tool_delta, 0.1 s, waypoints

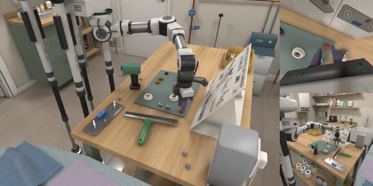R 177 583 702, 0 100 0, 13 0 -99, 31. Base. Camera 628, -2 58 81, 100 3 0

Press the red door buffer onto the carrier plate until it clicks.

R500500510 B501500500
